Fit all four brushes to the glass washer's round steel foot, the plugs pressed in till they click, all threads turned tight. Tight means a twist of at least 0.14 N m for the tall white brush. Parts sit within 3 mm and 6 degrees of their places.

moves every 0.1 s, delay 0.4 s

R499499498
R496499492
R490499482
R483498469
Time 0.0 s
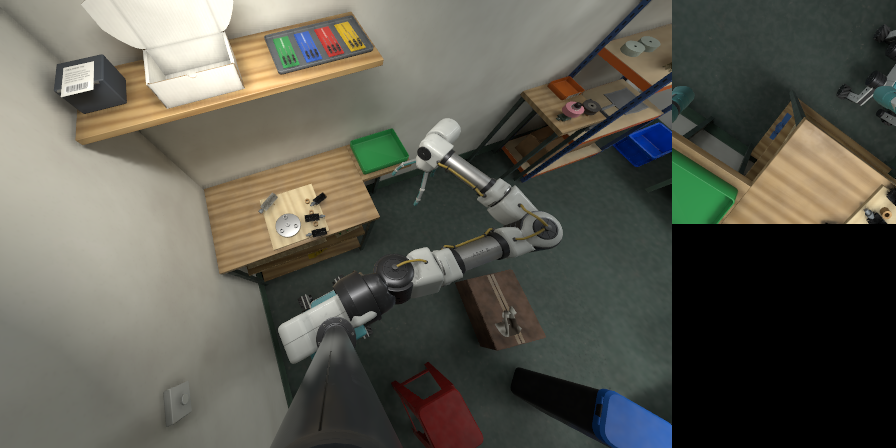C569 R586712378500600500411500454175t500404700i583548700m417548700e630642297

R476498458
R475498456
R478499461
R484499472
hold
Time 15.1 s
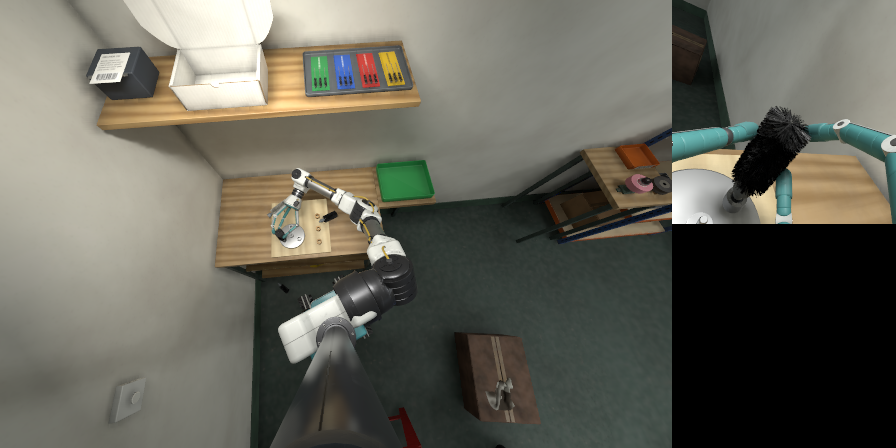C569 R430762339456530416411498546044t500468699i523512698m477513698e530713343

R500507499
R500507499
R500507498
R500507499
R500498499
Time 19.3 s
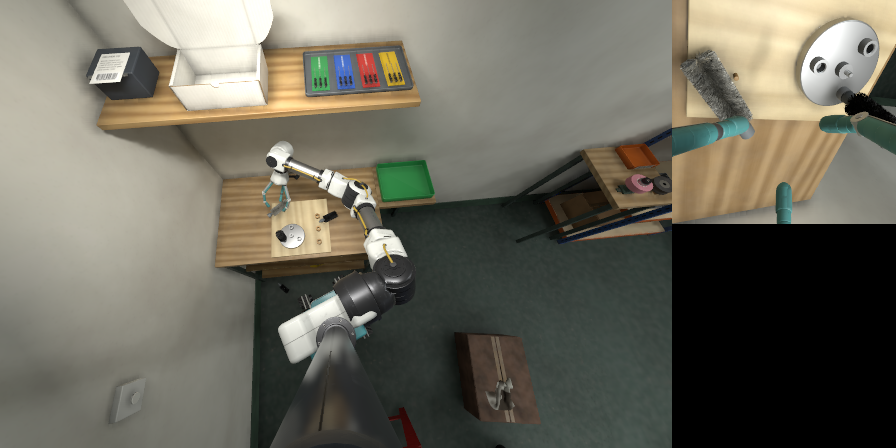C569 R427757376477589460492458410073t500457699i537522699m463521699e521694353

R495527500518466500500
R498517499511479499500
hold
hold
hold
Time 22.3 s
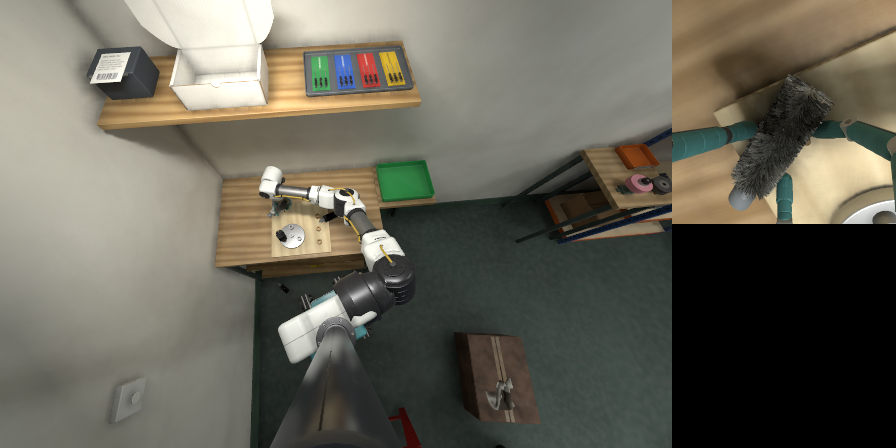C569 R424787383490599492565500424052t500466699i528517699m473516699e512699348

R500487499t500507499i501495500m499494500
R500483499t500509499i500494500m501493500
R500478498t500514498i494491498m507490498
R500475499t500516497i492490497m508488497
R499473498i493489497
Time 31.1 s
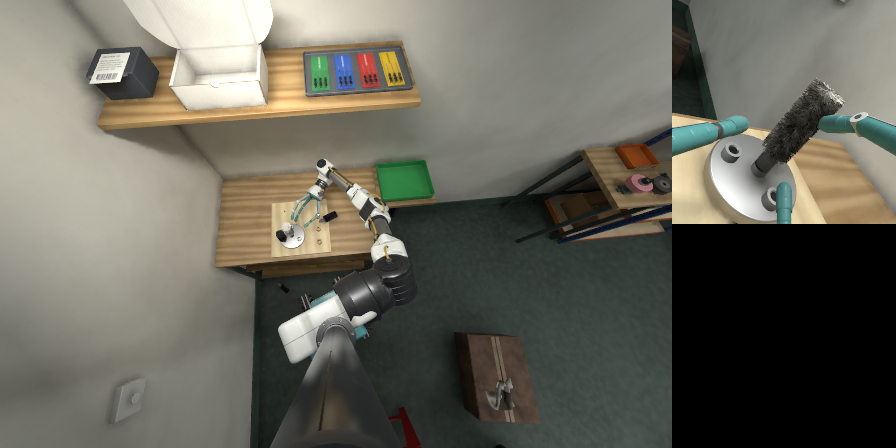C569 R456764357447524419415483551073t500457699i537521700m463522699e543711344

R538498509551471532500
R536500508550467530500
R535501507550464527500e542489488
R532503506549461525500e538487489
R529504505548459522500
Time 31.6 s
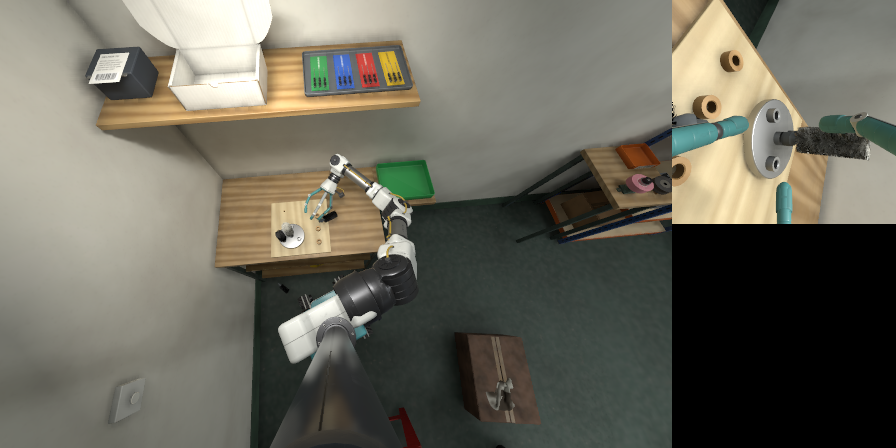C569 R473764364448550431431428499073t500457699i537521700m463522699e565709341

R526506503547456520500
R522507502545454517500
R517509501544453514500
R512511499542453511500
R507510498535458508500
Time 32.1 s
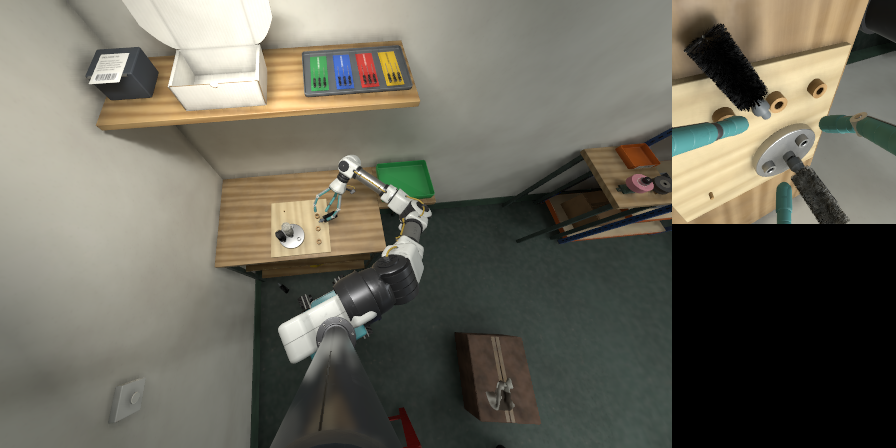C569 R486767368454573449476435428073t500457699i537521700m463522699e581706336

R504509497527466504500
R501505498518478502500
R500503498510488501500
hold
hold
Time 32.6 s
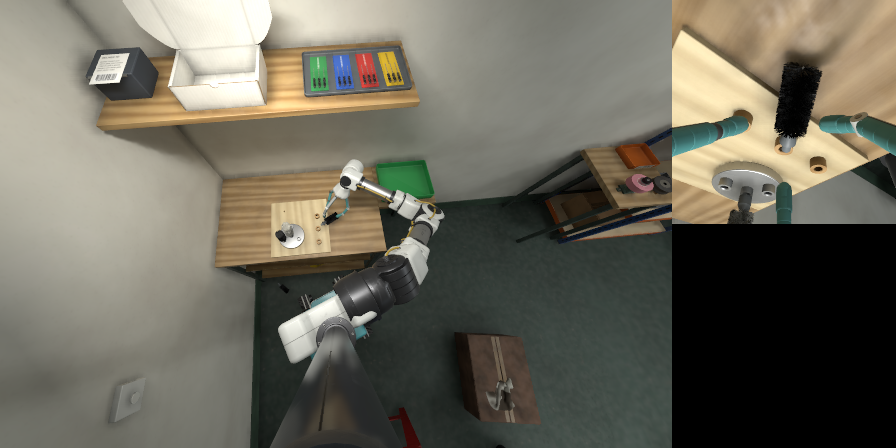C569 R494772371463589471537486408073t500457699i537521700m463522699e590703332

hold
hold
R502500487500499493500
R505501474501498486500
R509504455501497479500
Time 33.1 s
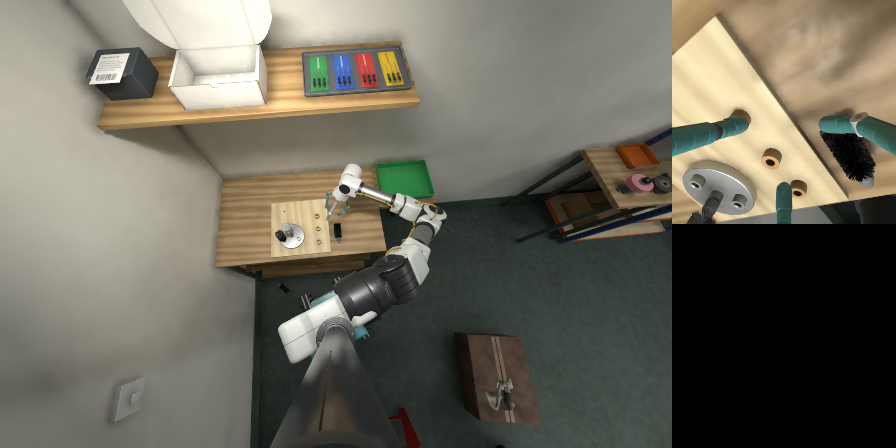C569 R494774371467592479555501416073t500457699i537521700m463522699e592702331

R513506444502497477500
R512506447502497477500
R509504458502497480500
R505502475501498486500
R502500487
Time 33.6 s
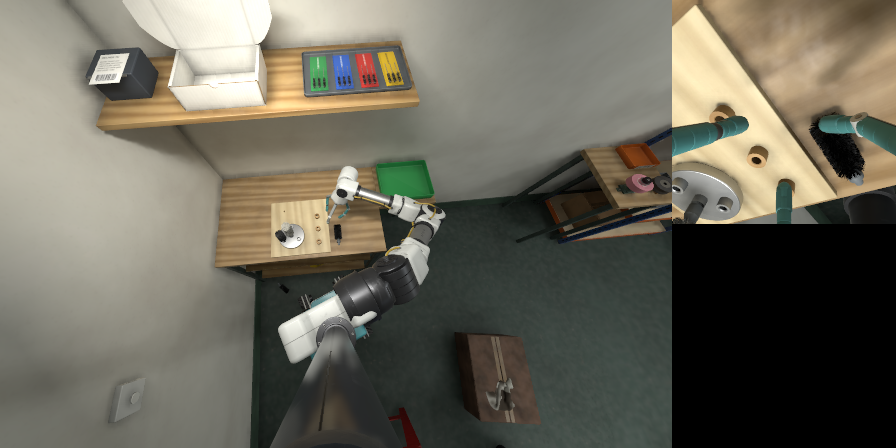C569 R496775365477595479556495417073t500457699i537521700m463522699e591703332

hold
hold
hold
R499499499
hold
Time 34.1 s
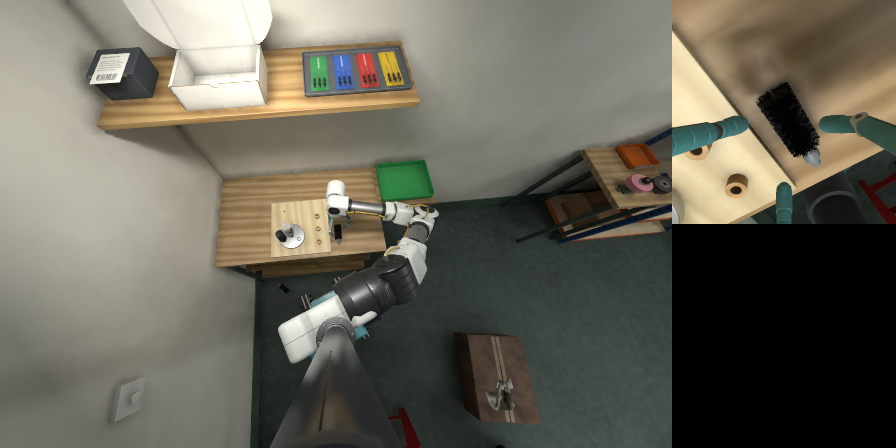C569 R501777351500598480556483419073t500457699i537521700m463522699e587706333

hold
R500510499499500500500
R500521499
R500530498
R500532498
R499527498500499500500
R500521499
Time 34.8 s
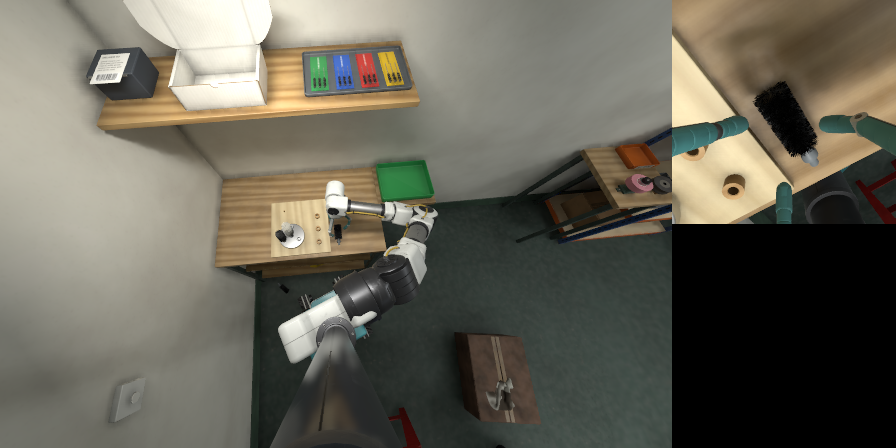C569 R501778351501598480556482419073t500457699i537521700m463522699e586706333

R499513498
R500506499500500500500
hold
Rt500503500i497499500m502499500
Rt500508500i493496500m507496500
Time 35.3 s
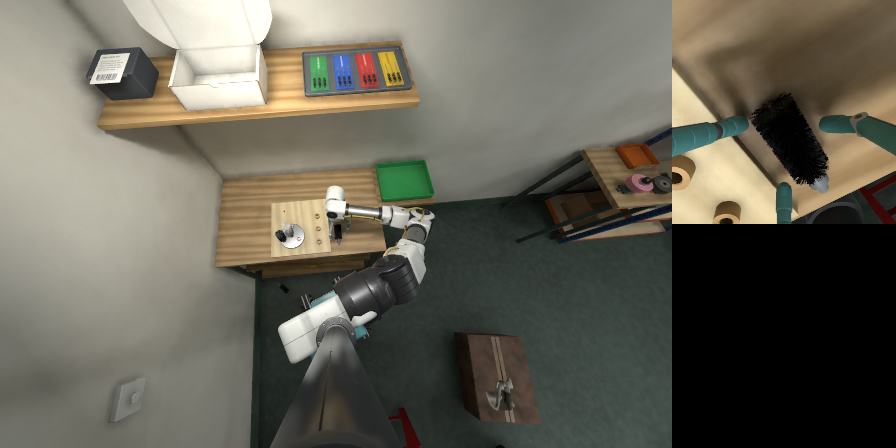C569 R502789350502598479557481420073t500457699i537521700m463522699e585710331

Rt500507500i495497500m505497500
Rt500505499i494496499m506496499
Rt500502500i498499500m501499500
Rt500504500i496498500m504498500
hold
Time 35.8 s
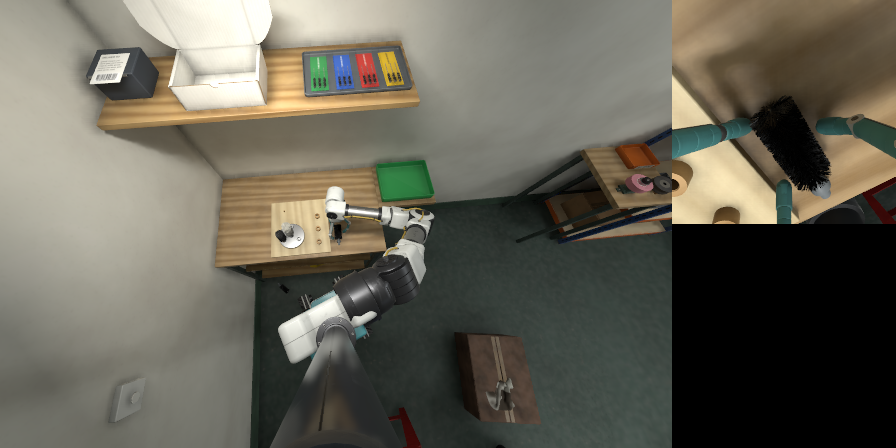C569 R502790350502598478557481420063t500462699i533519700m467519699e584710331

Rt500504499i494496498m506497499
Rt500507498i488493497m511494497
Rt500510498i484491496m515491496
Rt500509498m514494497
R499496499i483492496
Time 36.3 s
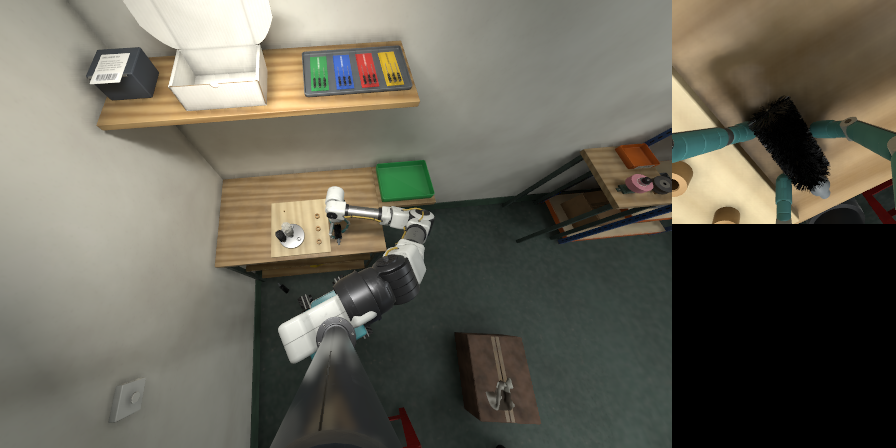C569 R502790350502598478557481420053t500468699i529516700m471516699e584710331

R499493499t500504499i487494497m510500498
R499488499t500501500i490496498m508502499
R500483499t500502500i487494497m510501499
R500479499t500505499i483492496m513499498
R500476499
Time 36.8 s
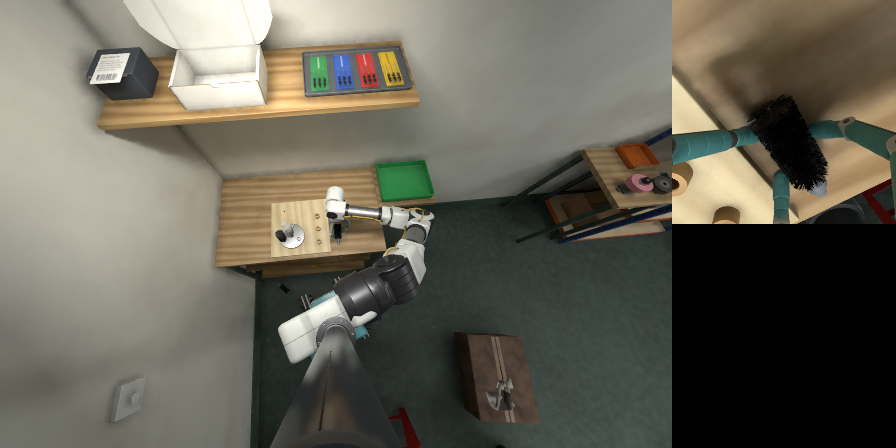C569 R502790350502598478557481420045t500473698i527515699m474512698e584710331

R499474498i482491495m514499497
R499473498
R500476498i483492496
R500479499i483493496m514500497
R500486499
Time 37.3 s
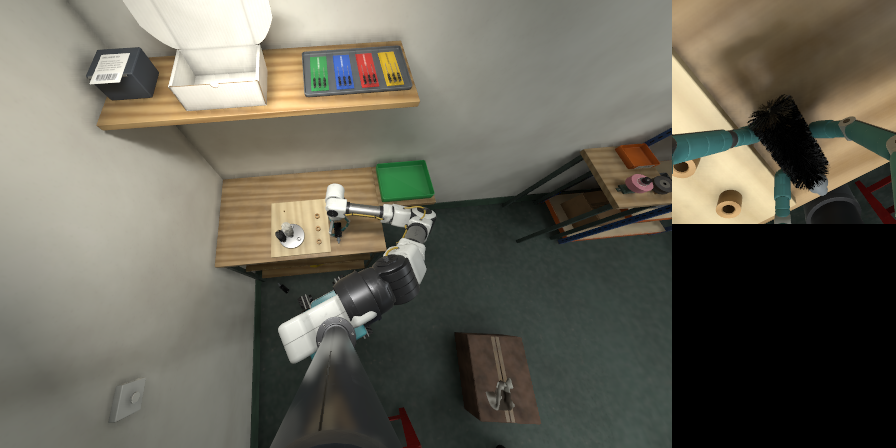C569 R502783350501598479557482420045t500473698i528515699m475513699e585708332

hold
hold
hold
hold
R500498499499512500500t500503500
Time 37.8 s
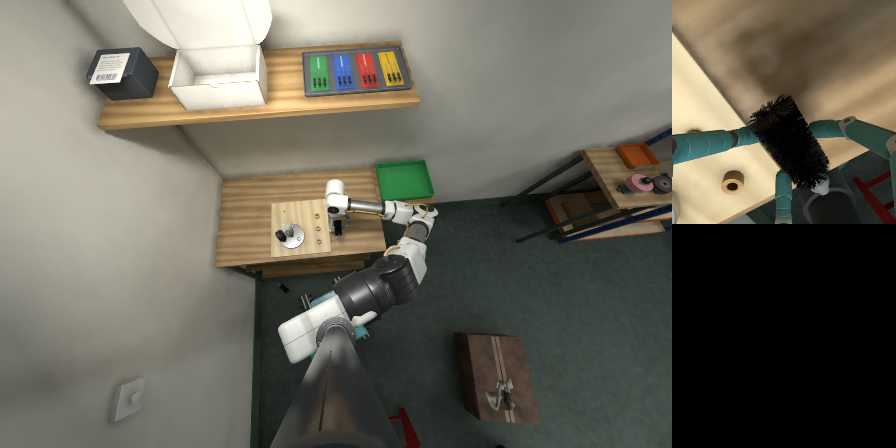C569 R502776350501598479557482420045t500473698i528515699m475514699e586705334

R500498499498525501500
R499497498495542502500
R497495496493553502500m514500497e523500482
R494494494490560501500
R491492493487563501500
R488490491483564500500i482494496
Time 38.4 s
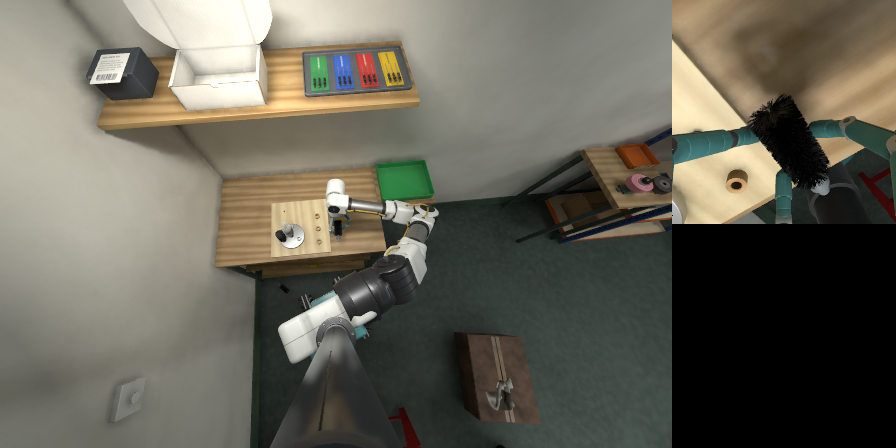C569 R502775350500597478549481415045t500473698i528515699m475514699e587705333

R486489490480564500500
R483488489477563499500
R480487488474562499500t501502499i482493495
R478486487471561498500t501502499
R477486487468559498500t501502499e509509479
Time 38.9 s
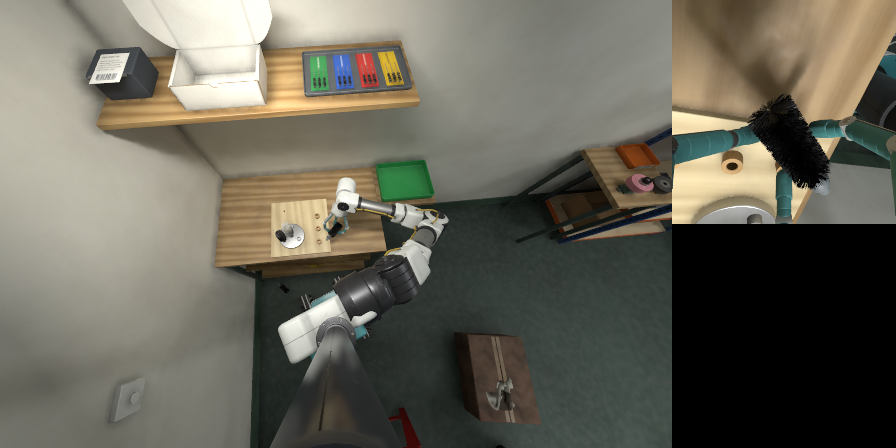C569 R498773348479594473479469407045t500473698i528515699m475514699e595705326

R475486486465557497500t501502500m513500497
R474487486462556497500t501502500i482494495
R472487486460554497500t501502500
R472487486458552497500t501502499i481494495
R471488487455550497500t501502499
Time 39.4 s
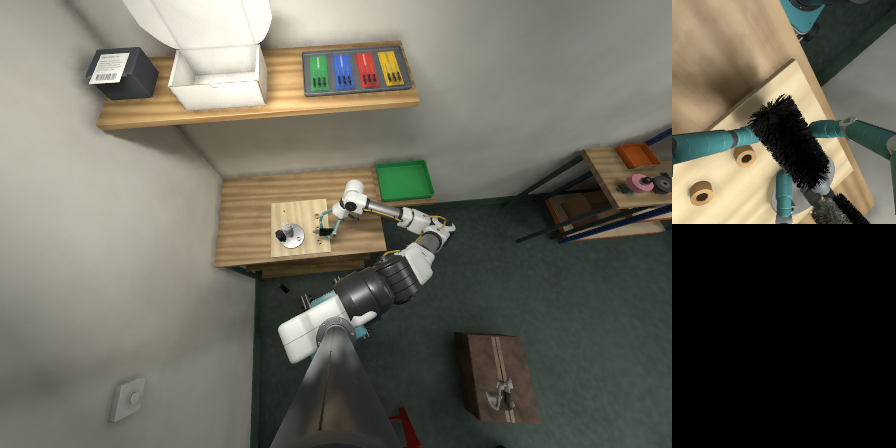C569 R489768344456585470422447466045t500473698i528515699m475514699e600707319

R471490488453548497500
R471492489450545496500t501502500
R470493490448543497500t501502500
R470495492446540497500t501502500
R470498494445538497500t501502500
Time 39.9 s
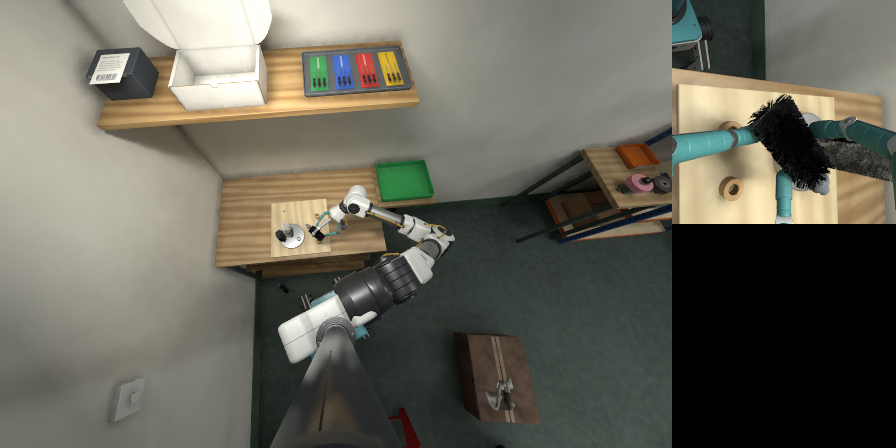C569 R477762339436570468426456551045t500473698i528516699m475514699e600713312

R470500497443535497500t501502500e483525480
R471504499442532497500t501502499e481525480
R473506501443528497500t501502499e479523483
R475508503447524498500t501502500
R481507503458518498500t501502500
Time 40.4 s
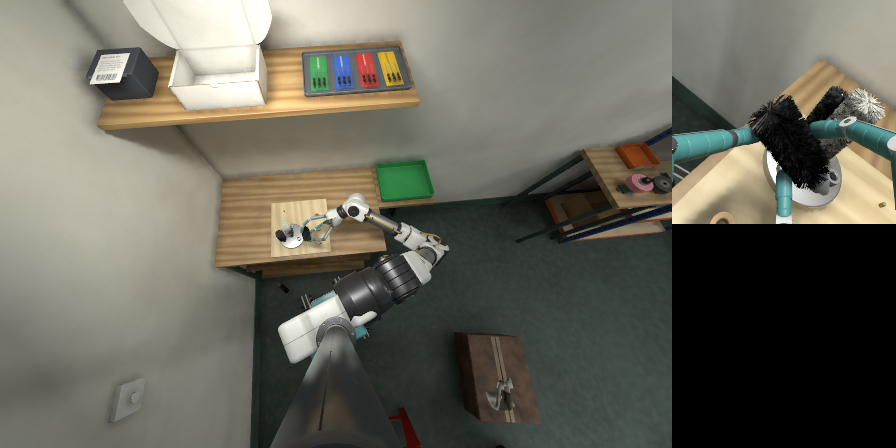C569 R465759336420550468470512595045t500473698i528516699m475514699e597721304

R486506502470512499500t501502500
Rt501502499
R496501500492503500500t501502499
Rt501502500
Rt501502500
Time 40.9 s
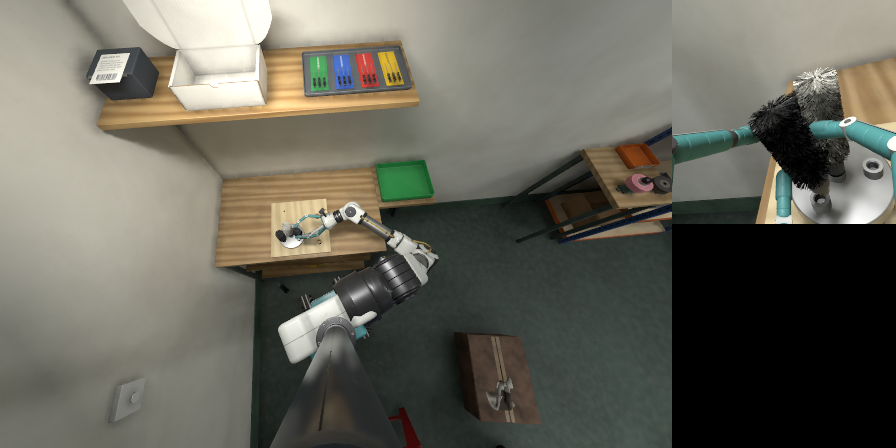C569 R454760337409530471503574567045t500473698i528516699m475514699e589729298

Rt501502500
Rt501502499
Rt501502499
R500501499t501502500i482494496
R501503500t501501500
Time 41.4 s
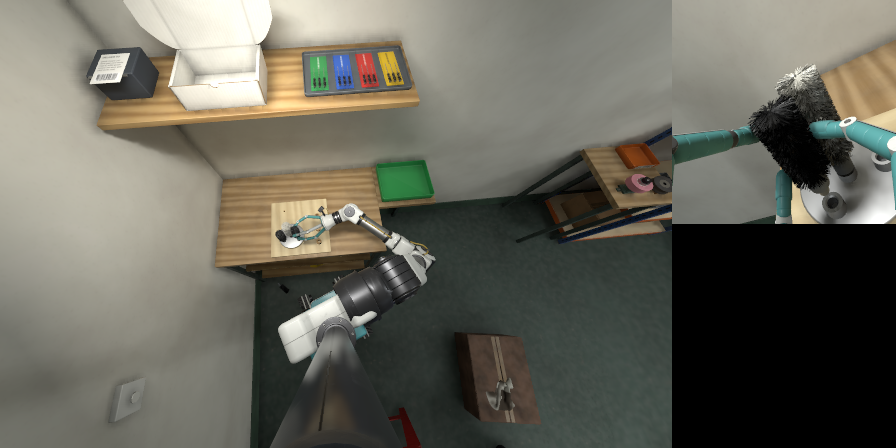C569 R452761338408526471507584554045t500473698i528516699m475514699e587731297

R501505500t501502500i481494495
R501506500t501502499
R501507499t501502499
R500507499t501501500
R499507498t501501500
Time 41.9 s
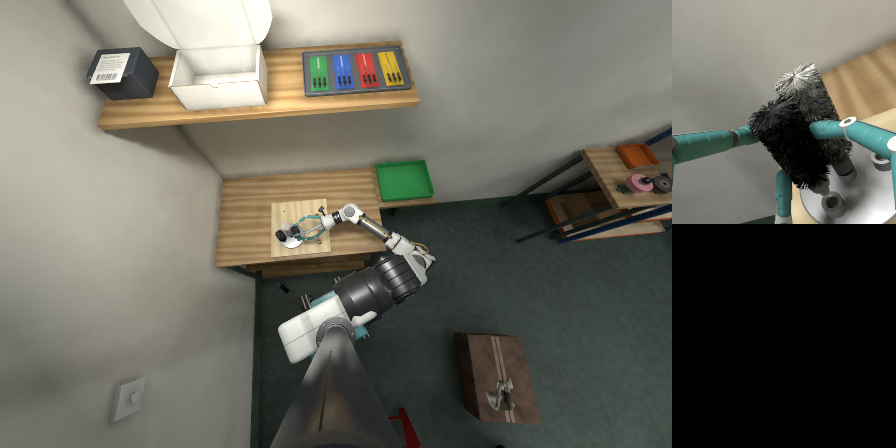C569 R452761338408526471507584555045t500473698i528516699m475514699e587731297

R498507498t501501500
R497506497t501502500
R497506497t501502500
R498506498t501502500
R499507498t501502499
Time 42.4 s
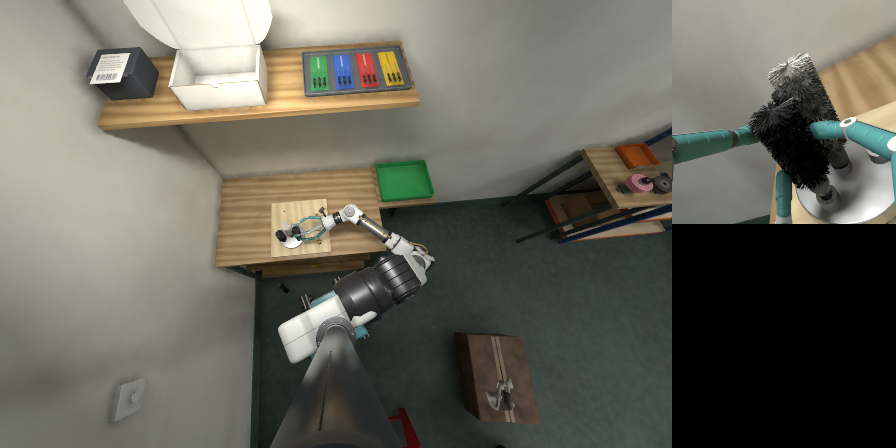C569 R453764338408526471507584555046t500473698i528516699m475514699e586732297

R500507499t501502499
R500507499t501501500
R500507499t501501500
R500507499t501501500
R500507499t501502499
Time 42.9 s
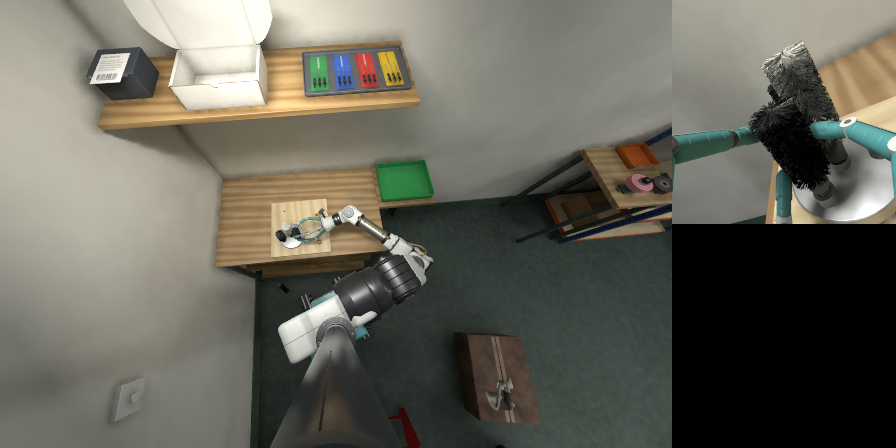C569 R452767338408526471507584555045t500473698i528516699m475514699e585732296

R500507499t501502499
R499499499t501503499
R500498499t501503500m512502498
R500497499t501503500
Rt501502500i481497496
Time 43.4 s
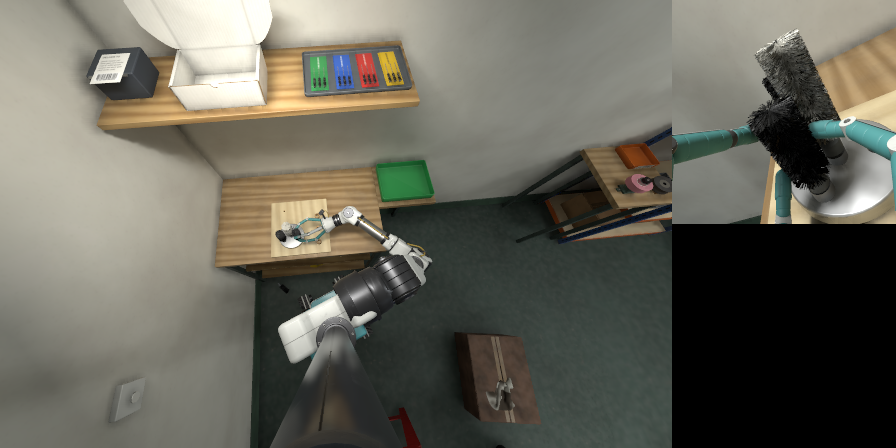C569 R452770338408526471506584555045t500472698i528515699m475513698e584733296

hold
hold
Ri482495496m511500498
Rt500501500i491498498m506501499
Rt500499500i501500500m500501500
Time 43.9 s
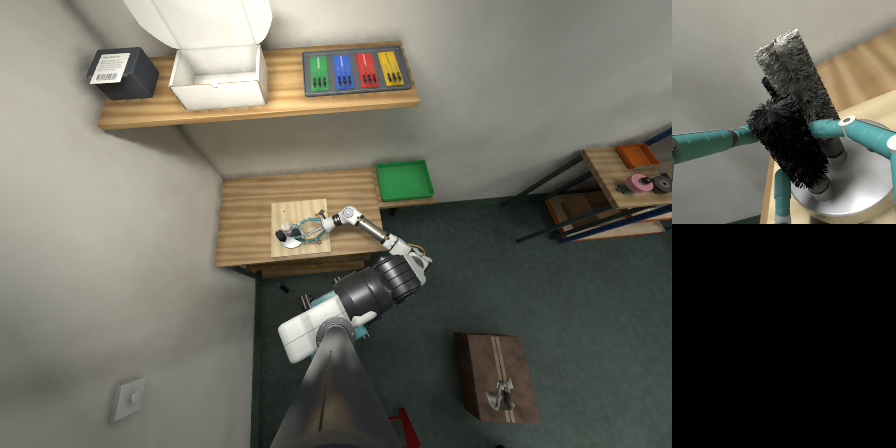C569 R452770338408526471507583555045t500473698i528515699m476513698e584733296

Rm499501500
Rt500498500i501501500m499501500
Rt500497500i501501500m498502500
Rt500496500i502502500m497502500
Rt500492500i505504500m493505500
Rt500493501i503503501m494505501
Rt500495501
hold
R504497500t500499500m499501500
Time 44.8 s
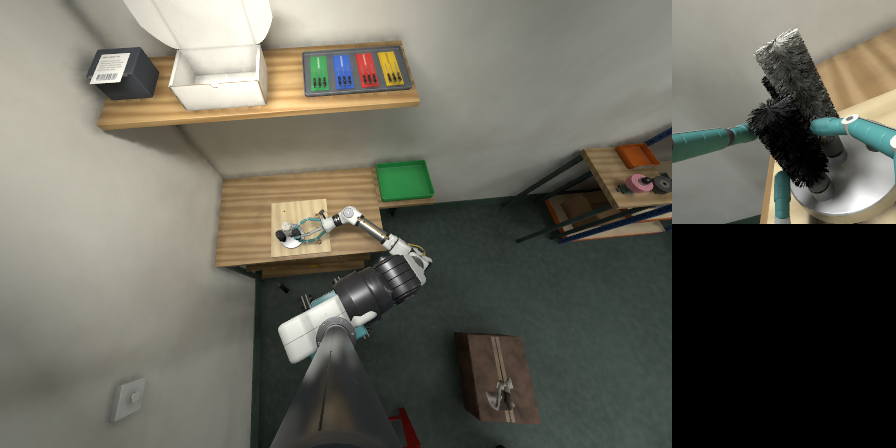C569 R452770338408526471507584555052t500469698i531516699m472514698e584733296

R511496501
R522493504t500495500i503503500m496503500
R532491507
R546487509t500497500
R559485511
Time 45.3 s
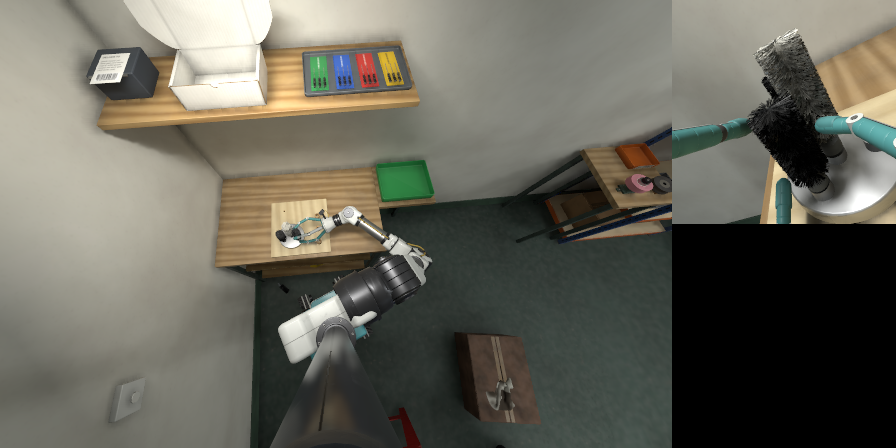C569 R453769338408526471507584555065t500461699i535519700m466519699e585733296

R571483509
R578483506
R582485501
R584488495
R584493488
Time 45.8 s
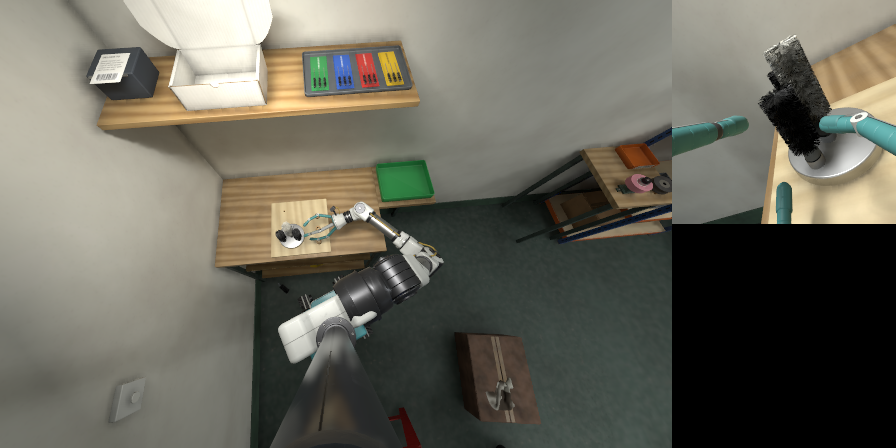C569 R468766342408526472507583555074t500457699i537522700m463522699e593728295

R584498481
R581504473
R579510467
R575516462501499500500
R572522458502499499500
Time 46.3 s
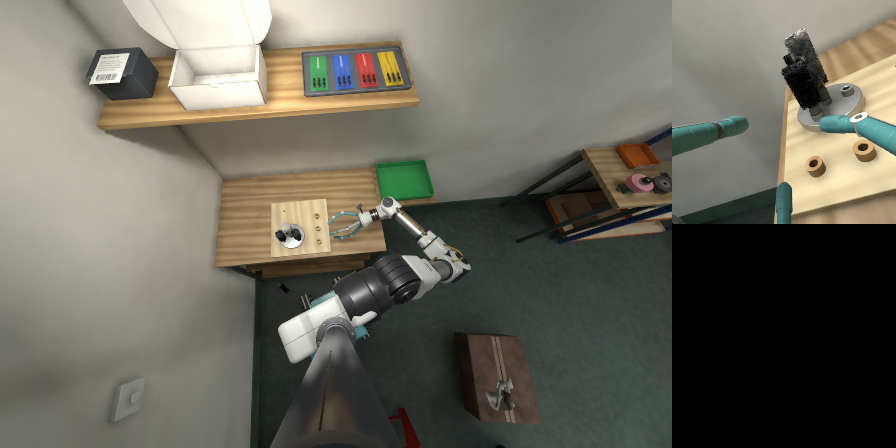C569 R500762341408526472507583555074t500457699i537522700m463522699e610714288

R567527454506499497500
R563532451510498494500
R558537449516497491500
R554540448522495487500
R549544448526493485500e493494438
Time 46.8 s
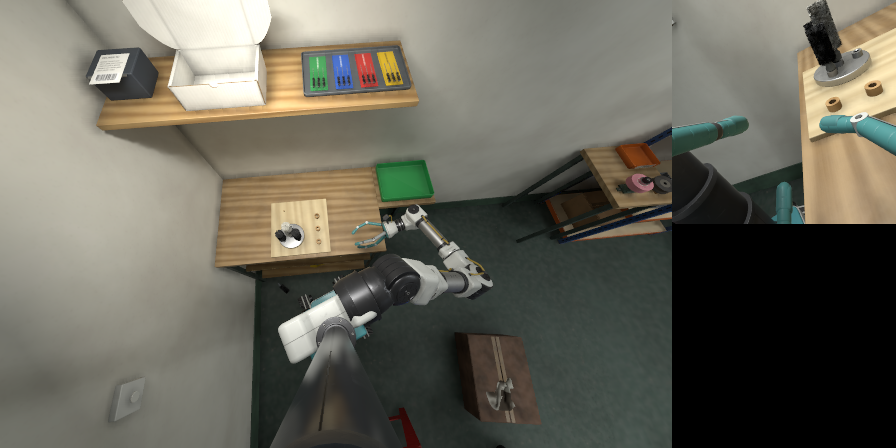C569 R529767328408527472507583556074t500457699i537522700m463522699e620704272

R546547449529491482500e475511426
R542551450529490481500e455529419
R538554451529489480500e446532422
R535558453528488479500e446527433
R532562456527486478500e447522444
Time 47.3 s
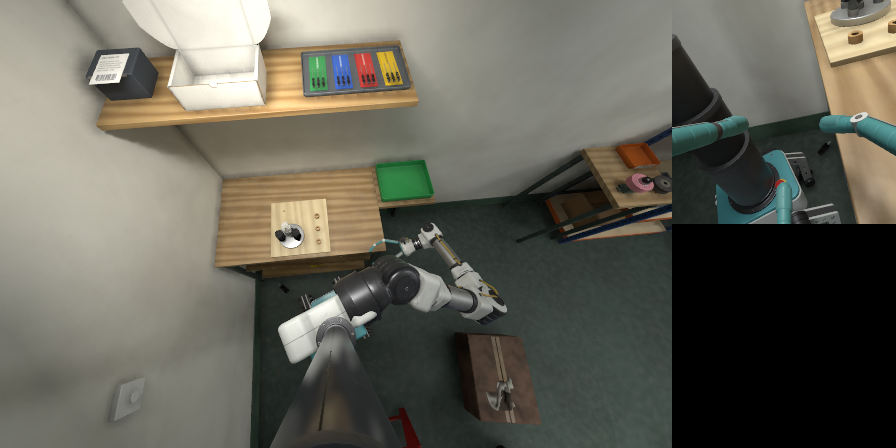C569 R551783309414545477514565575074t500457699i537522700m463522699e621698252

R529566460526484477500e454515455
R525569463525483476500
R522572467525481475500
R519575472524479473500
R515576479522478472500
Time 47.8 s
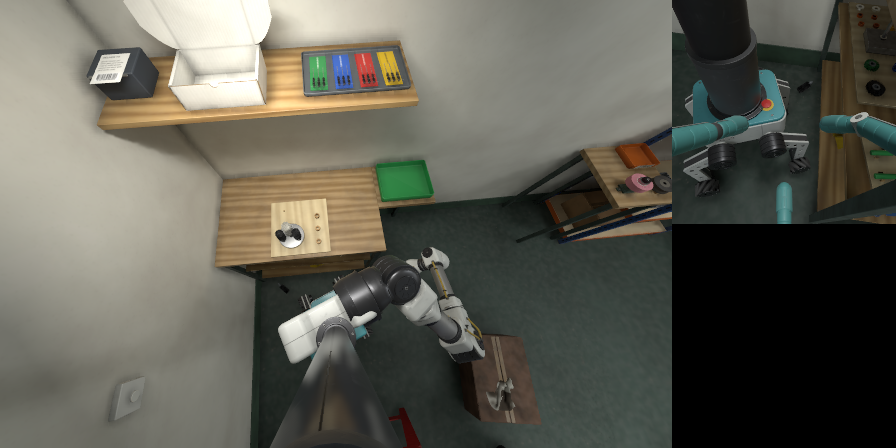C569 R567807293432572488514528595074t500457699i537522700m463522699e604707224

R510576486521478472500e458524489
R505572495518478472500e454530496
R501568503516478472500e449535502
R497557509513481475500e451534507
R494544511510484480500
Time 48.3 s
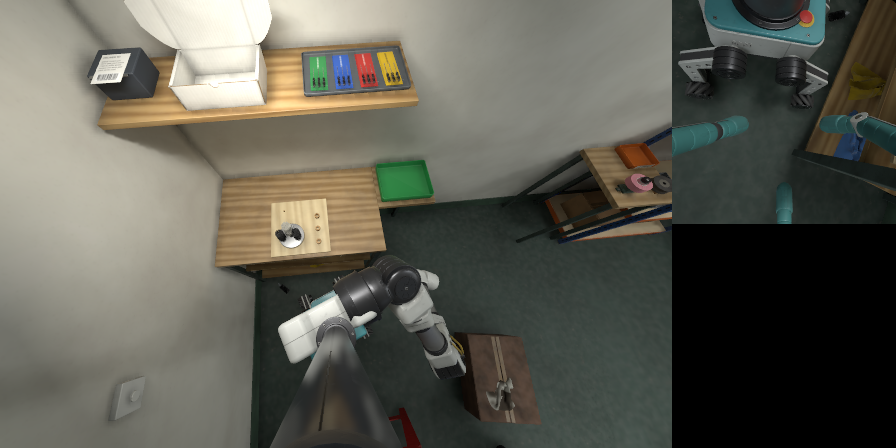C569 R578837282461592501492496600074t500457699i537522700m463522699e589711212

R494528510506490486500
hold
R498506503
R499501502501499498500
hold
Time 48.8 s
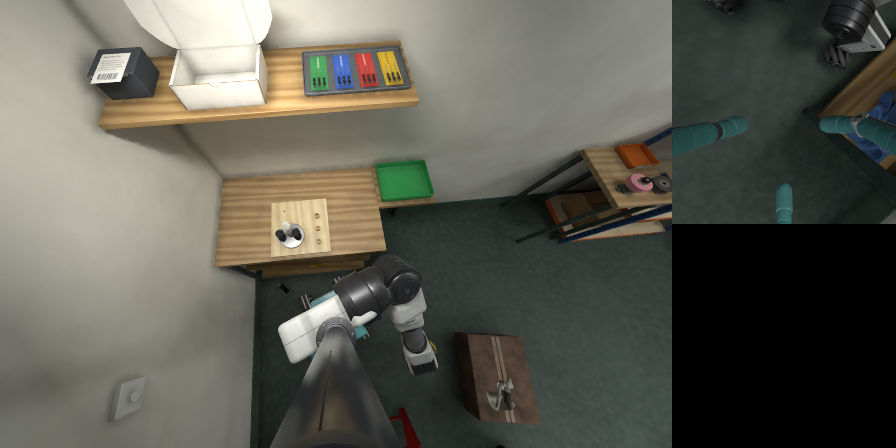C569 R581861284490599513463484592074t500457699i537522700m463522699e572723213

hold
hold
B500501502
B498503509
B496505518
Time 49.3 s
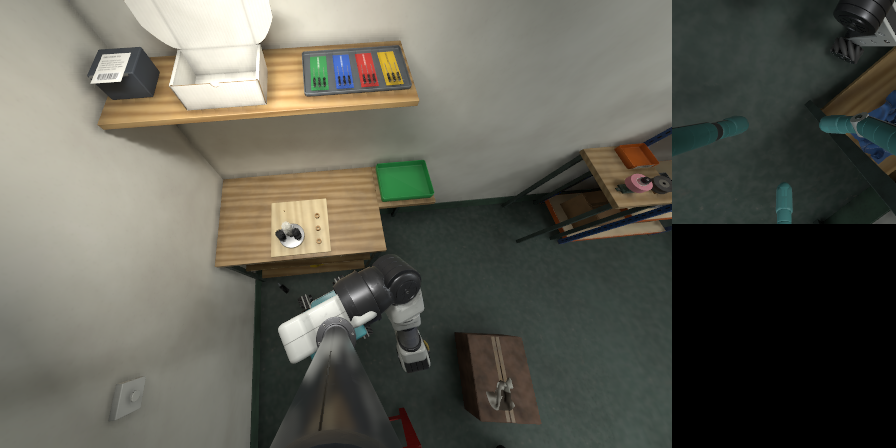C569 R581864285494599515459484590074t500457699i537522700m463522699e567726214

B494508528
R499499499 B493511537
B491514546
B489516554
B487518561
B486520567
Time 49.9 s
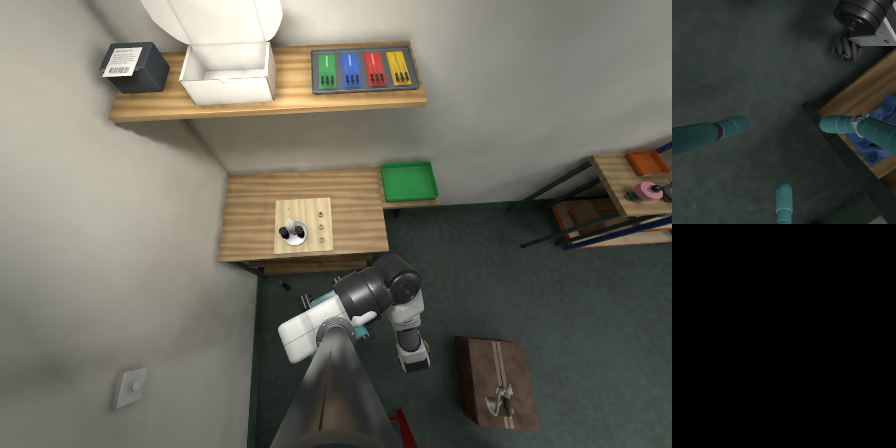C569 R580864285494599515459484590074t500457699i537522700m463522699e566726213

B485521573
B484523578
B483524582
B482524585
B482524586
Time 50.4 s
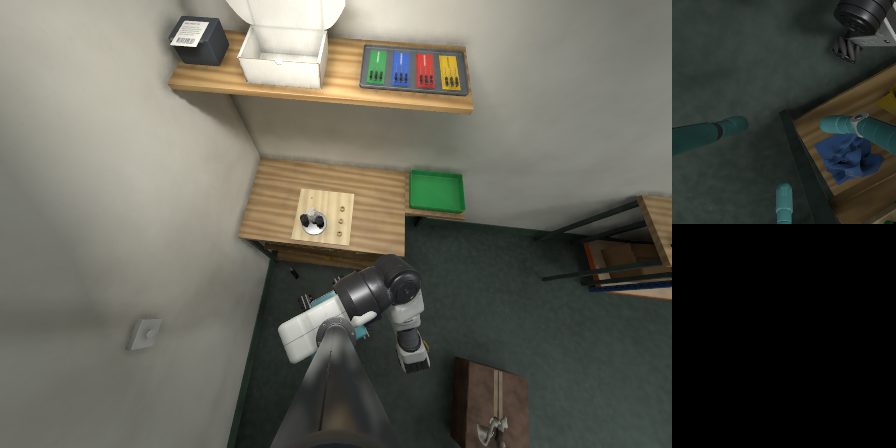C569 R580864285495599515460484590074t500457699i537522700m463522699e566726213

B482525587
B482525586
B482525584
B482524582
B483523578
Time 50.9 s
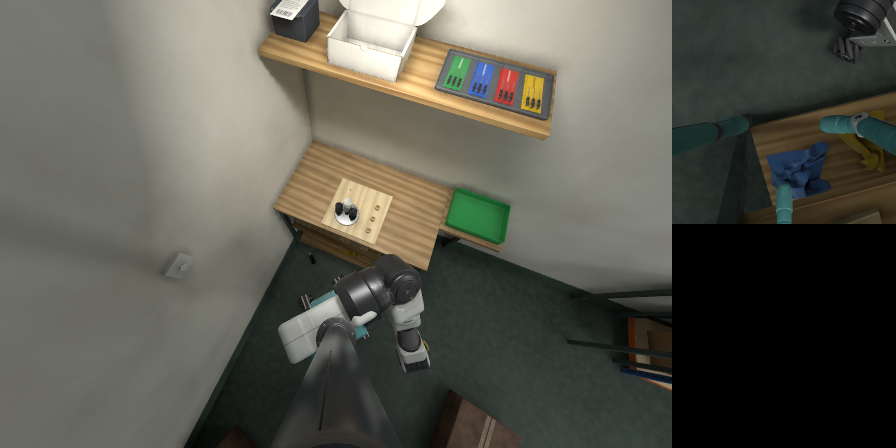C569 R581864285495599515459485590074t500457699i537522700m463522699e567726214

B485521573
B486519568
B487517562
B489516554
B491514545
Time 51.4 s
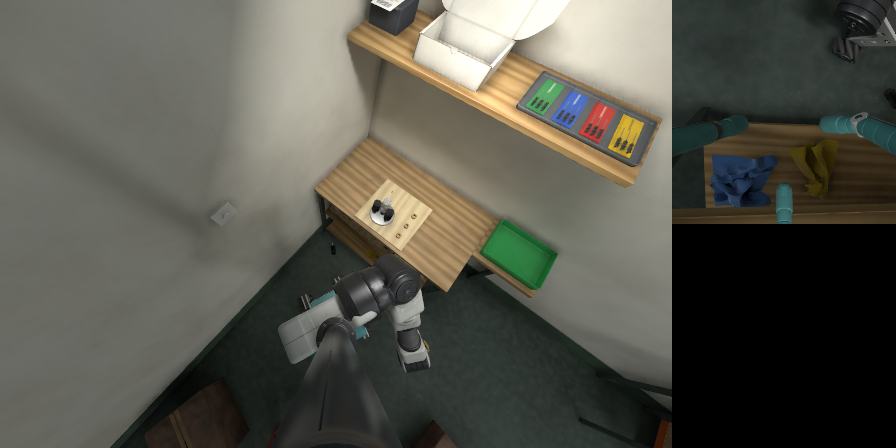C569 R581864285495599515459485590074t500457699i537522700m463522699e568726214

B493511537
B494509529
B496506519
B498503510
hold
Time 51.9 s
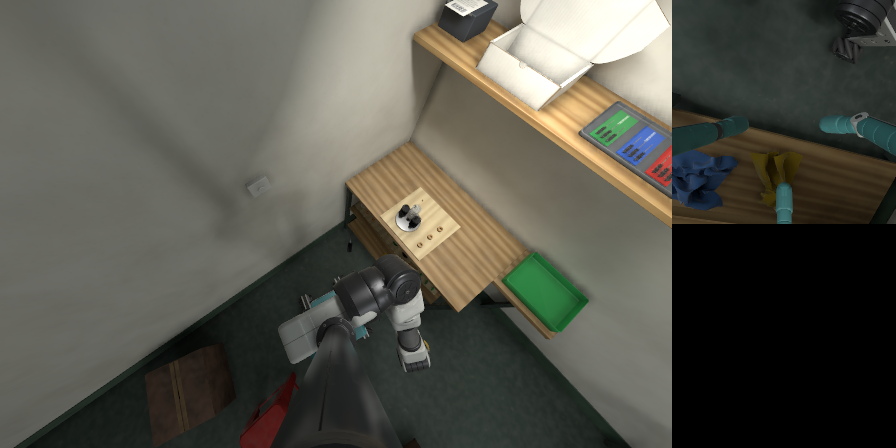C569 R581864285495599515460485590074t500457699i537522700m463522699e568726214

hold
hold
hold
hold
hold
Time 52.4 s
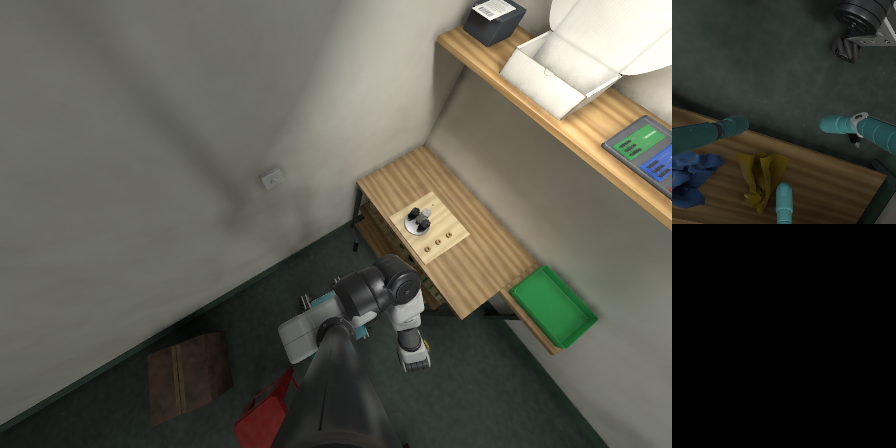C569 R581864286495599515460484590074t500457699i537522700m463522699e568726214

R499500500
R499503500e505503502
R499507500e507506502
R499511500e509510502
R499515500e509514502
R499519500e509519502
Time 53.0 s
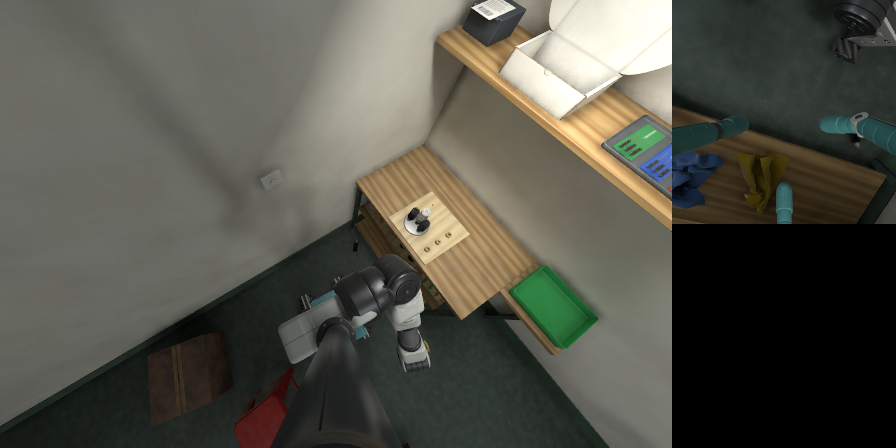C569 R581864285495599515459484590074t500457699i537522700m463522699e567726214

R500524501e509523503
R500528500e508527504
R499532500e507529506
R499533500e506529506
R499531500e506528506
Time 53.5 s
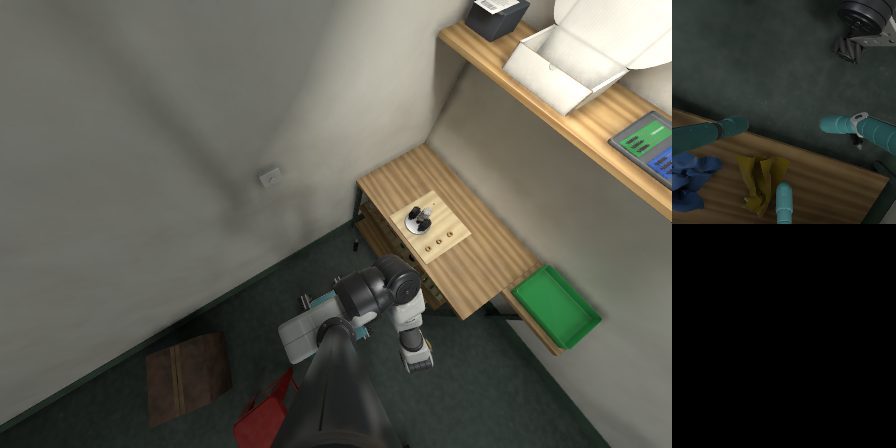C569 R581864285495599515459485590074t500457699i537522700m463522699e570725214

R500529500e506527505
R500527500e505526504
R499526500e505525503
R499526500e505526503
R499527499e505526503
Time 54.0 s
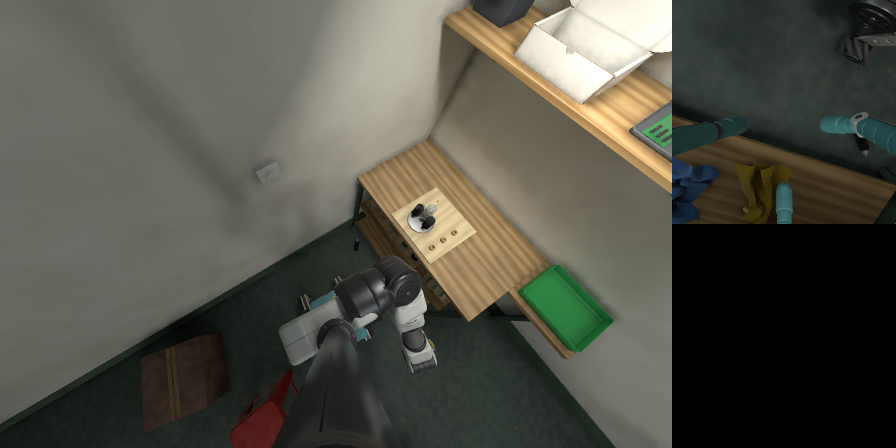C569 R582865284495599515459484590074t500457699i537522700m463522699e572725214

R500527499e505526503
R500528499e504527504
R500528499e504526504
R500527500e504526505
R500527500e504525505
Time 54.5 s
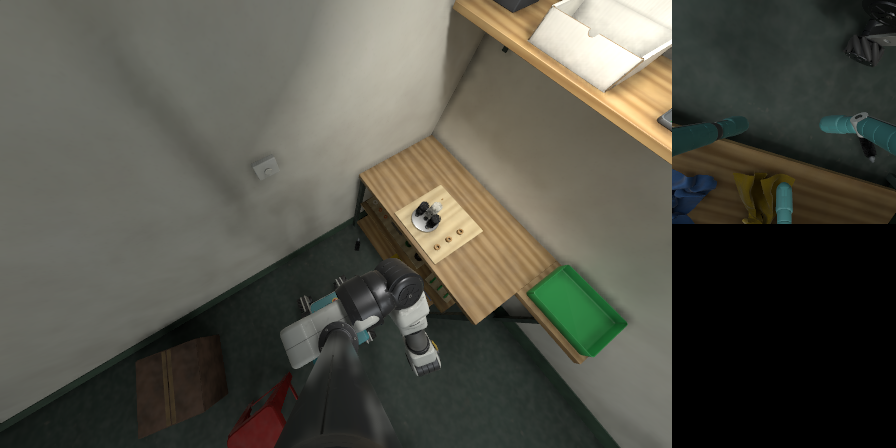C569 R583866281495599515459484590074t500457699i537522700m463522699e575724212

R500526500e503525505
R500527499499500500500e503525505
R500528498e503526506
R500529498e503526506
R500530499e503526507
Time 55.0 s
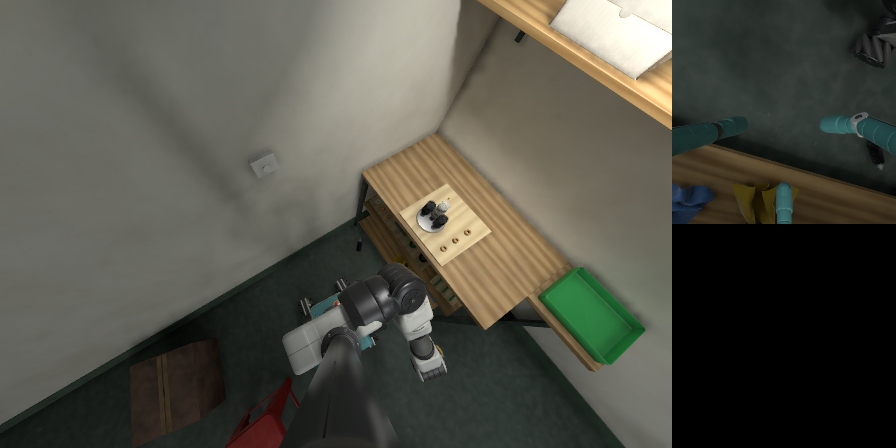C569 R586866276495599515460485590074t500457699i537522700m463522699e579723208

R500529499500500499500e503526507
R500528500e503525507
R500527500e503524507
R500527500e502524507
R500528499e502524508
